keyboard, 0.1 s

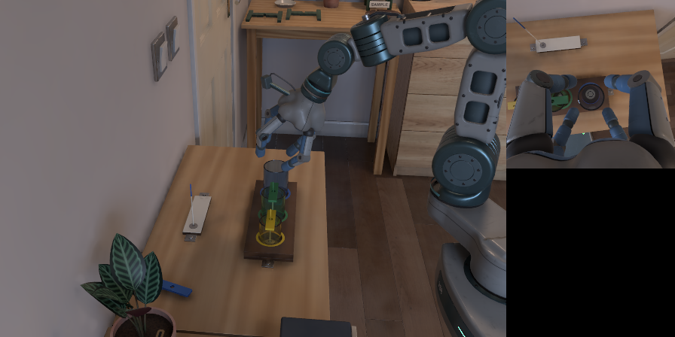R 54 578 1033, -43 89 12, 77 30 56, 69, tips 0 -44 157, 44 0 157, 0 44 157, -44 0 157. Base. Camera 714, 0 52 86, 100 0 0

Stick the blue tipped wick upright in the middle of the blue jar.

> a10 r5 s6 i3 q7 l1 x1
